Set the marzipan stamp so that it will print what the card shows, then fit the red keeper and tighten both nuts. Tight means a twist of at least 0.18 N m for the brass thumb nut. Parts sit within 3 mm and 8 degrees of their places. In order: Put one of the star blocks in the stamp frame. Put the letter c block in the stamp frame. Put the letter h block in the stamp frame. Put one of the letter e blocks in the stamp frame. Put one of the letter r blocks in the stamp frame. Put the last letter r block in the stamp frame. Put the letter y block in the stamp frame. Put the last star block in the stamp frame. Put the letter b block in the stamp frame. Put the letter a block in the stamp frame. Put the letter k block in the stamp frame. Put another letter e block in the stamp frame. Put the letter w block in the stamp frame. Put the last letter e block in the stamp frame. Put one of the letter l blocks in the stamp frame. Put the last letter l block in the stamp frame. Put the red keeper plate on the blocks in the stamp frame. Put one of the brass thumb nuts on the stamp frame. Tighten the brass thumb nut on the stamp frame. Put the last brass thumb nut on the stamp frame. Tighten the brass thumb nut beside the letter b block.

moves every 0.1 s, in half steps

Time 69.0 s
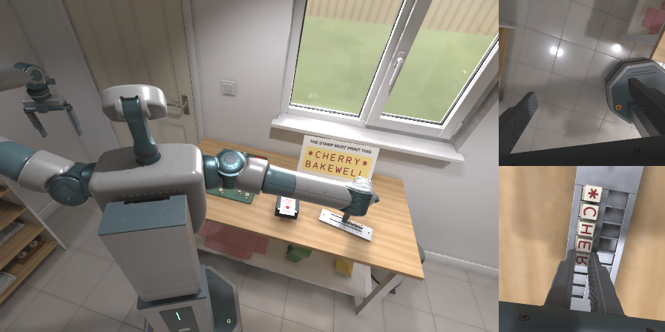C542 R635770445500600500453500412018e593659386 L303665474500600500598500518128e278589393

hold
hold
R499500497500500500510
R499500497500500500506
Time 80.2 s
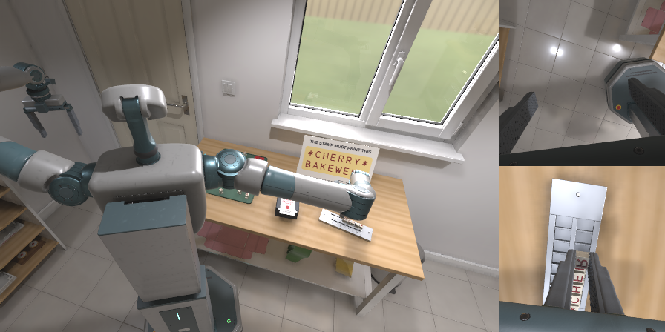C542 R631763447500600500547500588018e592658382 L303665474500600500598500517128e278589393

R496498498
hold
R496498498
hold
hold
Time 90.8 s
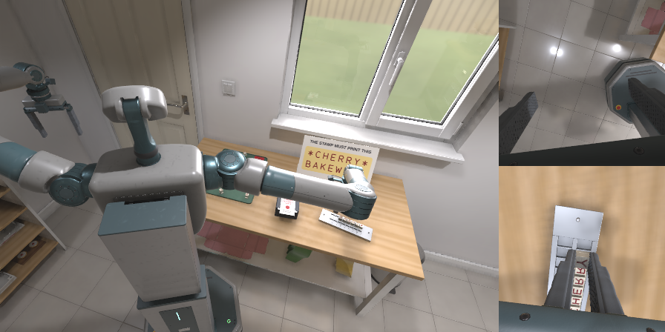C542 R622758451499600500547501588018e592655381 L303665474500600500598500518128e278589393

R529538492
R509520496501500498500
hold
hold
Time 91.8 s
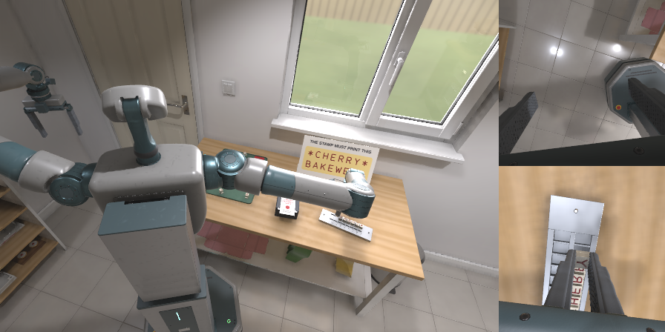C542 R626763450500600500547500588018e592656383 L303665474500600500598500518128e278589393

hold
hold
R499512497
R501524498
R501530498
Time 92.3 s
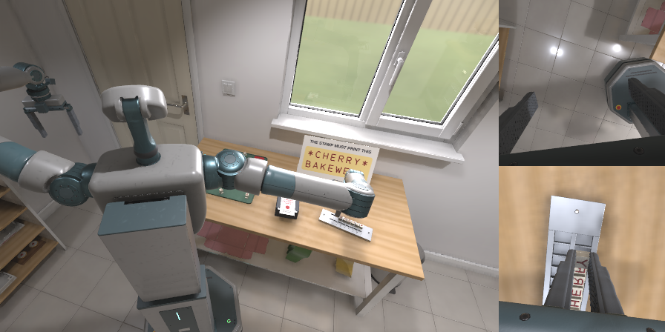C542 R626765450499600500547500588018e593657383 L303665474500600500598500518128e278589393

R501526498
R499520497
R499516497
R498512499e497510501
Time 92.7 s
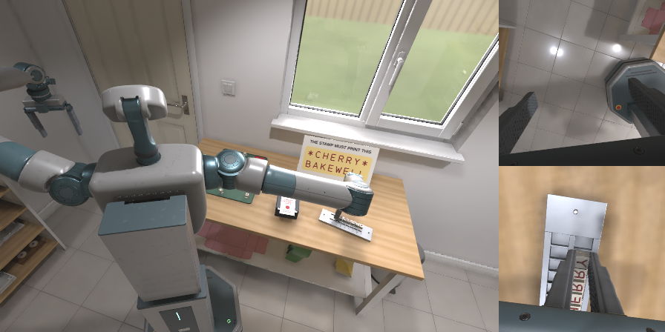C542 R626769450500600500547500588018e593657386 L303665474500600500598500518128e278589393

R498510499
hold
R498502499
hold
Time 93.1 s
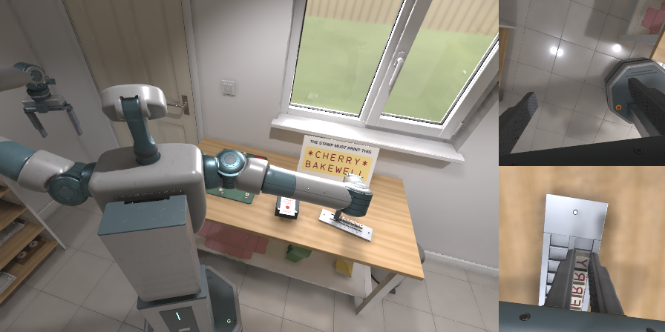C542 R626771450500600500547500588018e593659386 L303665474500600500598500517128e278588393

hold
R498500499500500500510
R498500499500500500506
hold
hold
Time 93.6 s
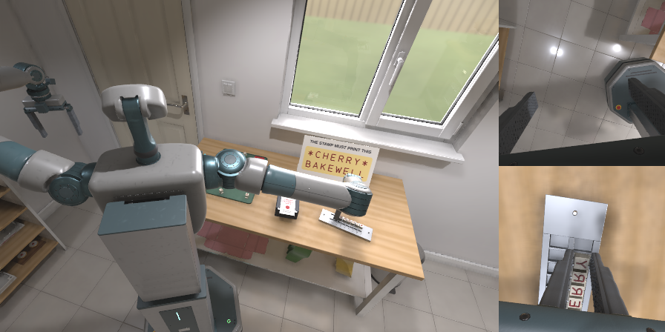C542 R626771450500600500547500588024e593659386 L303665474500600500598500518128e278588393

R499484497
R497462501
R485446517500494500500
R465442547500484500500
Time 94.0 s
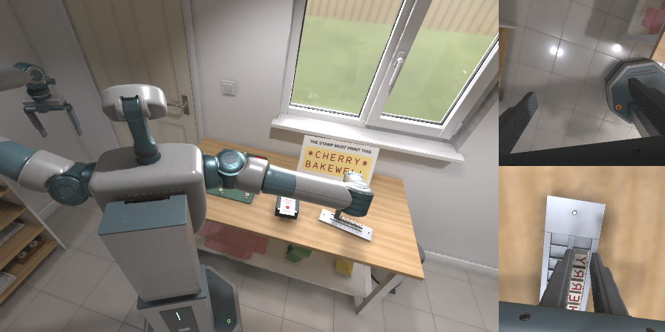C542 R625766451500600500546500589024e593657385 L303665474500600500598500518128e278588393

R449454568500472500500e507484530
R445470577500462500500e507494544
R444484575500456500508
R447490569500454500500
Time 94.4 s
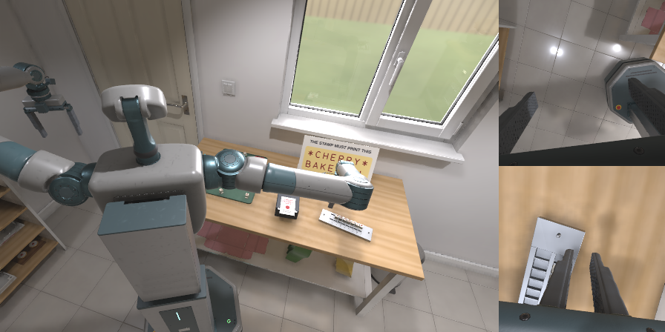C542 R617760463500600500528500596029e594655391 L303665474500600500598500518128e278588393

R446494567502452501500
R442492565502452501500
R439492563502452501500
R438492560500454500500
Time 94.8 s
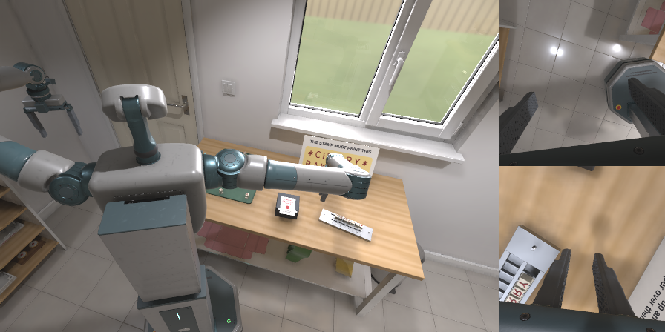C542 R607760475500600500500500600032e595653400 L303665474500600500598500517128e278588393

R434492559500454500500
R432494555500454500500
R429492551500454500500
R428492549500454500500
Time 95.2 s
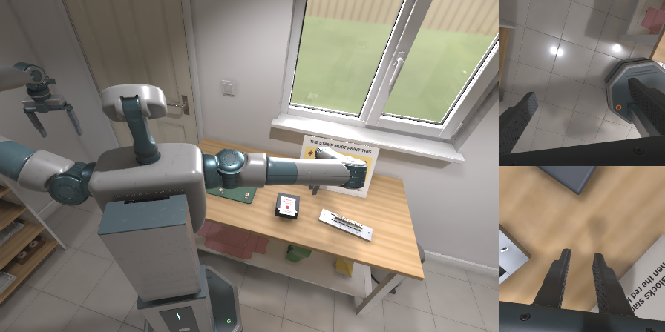C542 R598759484500600500476500597032e595651410 L303665474500600500598500518128e278588393

R425492545500454500500
R423494541502452501500
R420494538501452503500
R418494532499454502500
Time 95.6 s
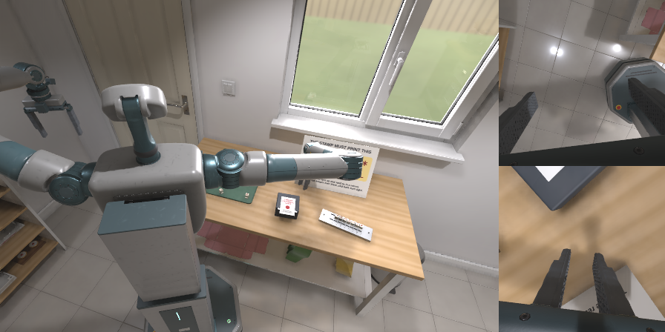C542 R583758493500600500447500585032e594649419 L303665474500600500598500518128e278588393

R417494530500454500500
R417494527500454500500
R415494526502454501500
R416494524500454500500
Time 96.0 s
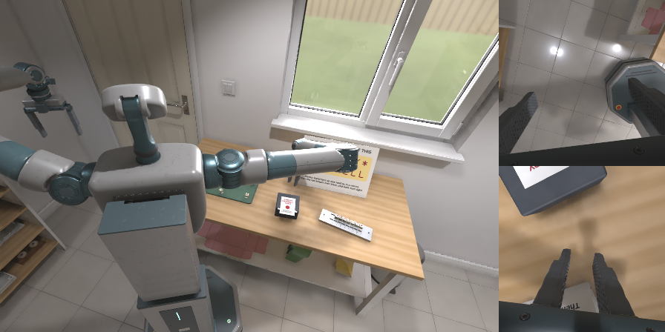C542 R569757498500600500426500567032e592648428 L303665474500600500598500518128e278588393

R415496522500454500500
R415496522500452500500
R417496523499452502500
R416494524499452502500
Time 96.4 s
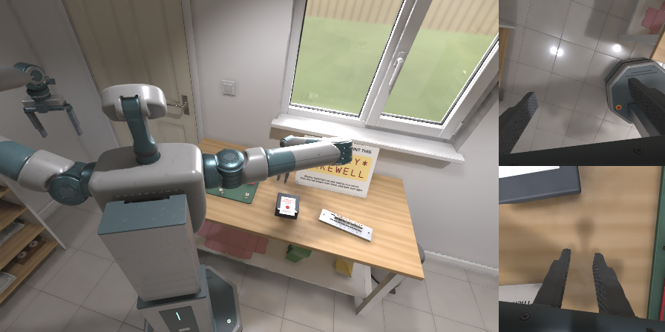C542 R555757502500600500410501544032e590647437 L303665474500600500598500518128e278588392

R417496527502454501500
R415496526502454501500
R416496529502454501500
R417496530500454500500
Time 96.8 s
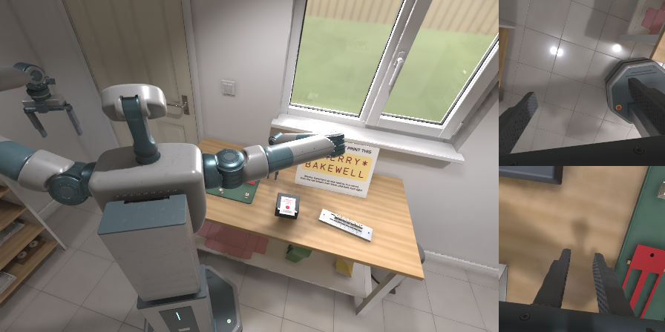C542 R542757506500600500402500520032e585647448 L303665474500600500598500518128e278588392

R419498531500454500500
R419500531500454500500
R418500532499452502500
R419500535499452502500
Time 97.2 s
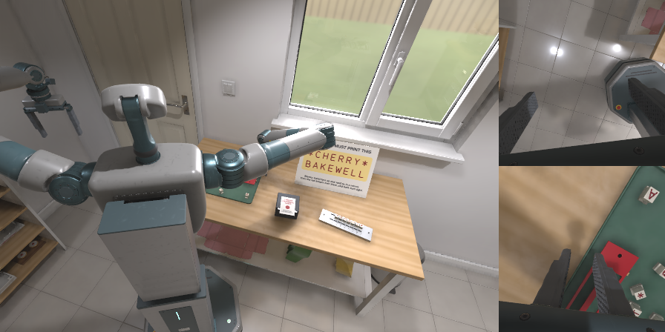C542 R526757513500600500401500489032e578647461 L303665474500600500598500518128e278588392

R420500538500454500500
R422500539502454501500
R422502539502454501500e440498573
R421502541502454501500
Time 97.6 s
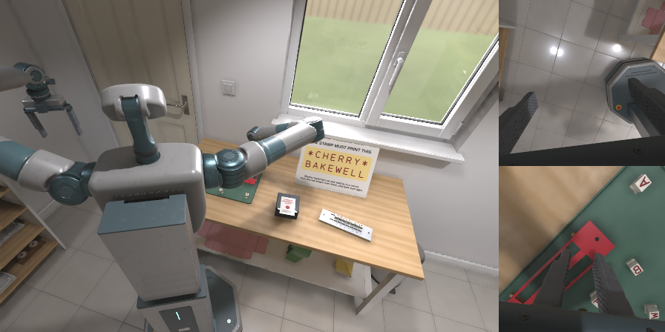C542 R513757520500600500407500462032e570648472 L303665474500600500598500518128e278589392

R417508543500458500500
R415518549500466500500
R425530542500478500500
R448538527
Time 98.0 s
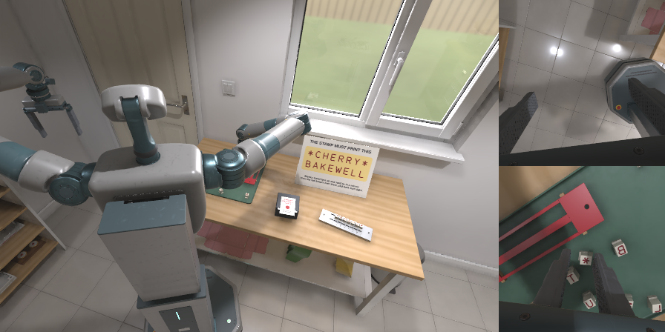C542 R499760528501600499418500443032e557649485 L303665474500600500598500518128e278589392

R473532513502496501500
hold
hold
hold
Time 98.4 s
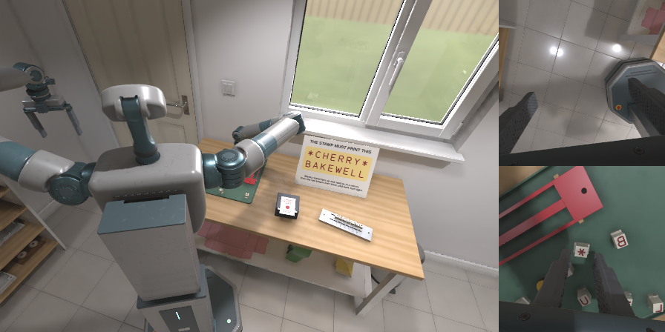C542 R495765529500600500419500442032e554652488 L303665474500600500598500517128e278589392

hold
hold
hold
hold
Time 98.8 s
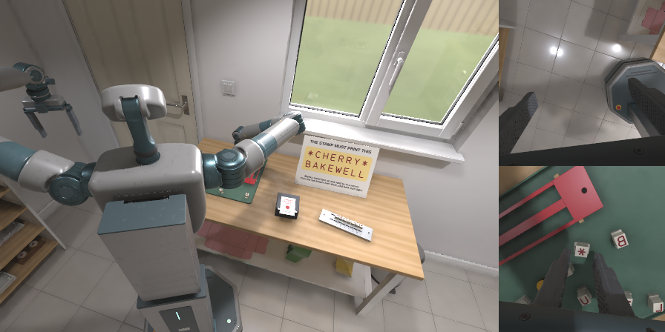C542 R495765530500600500419500442032e554652488 L303665474500600500598500518128e278589392

R504498497
hold
hold
hold
R501516498
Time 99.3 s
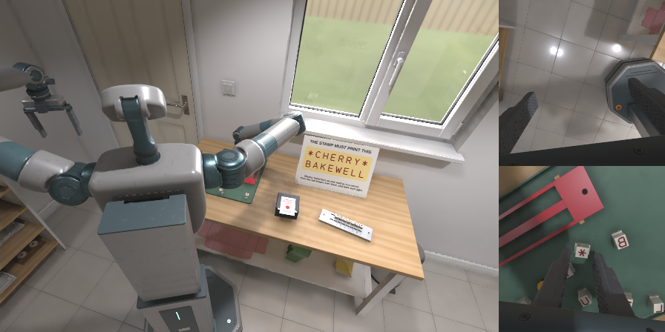C542 R496765529500600500419500442032e554652487 L303665474500600500598500518128e278589392

R501530498
R501540498
R501536498
R501524498
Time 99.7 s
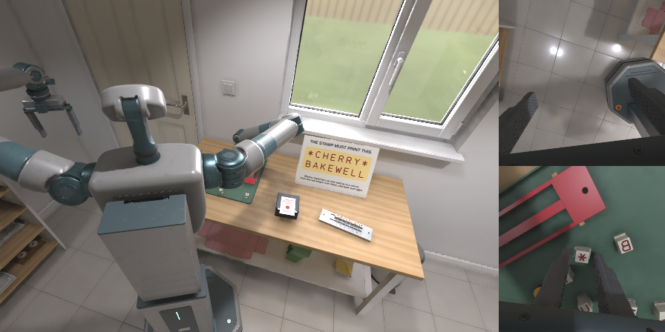C542 R496770530500600500419500442032e553655488 L303665474500600500598500518128e278589392

R501514498
hold
hold
hold
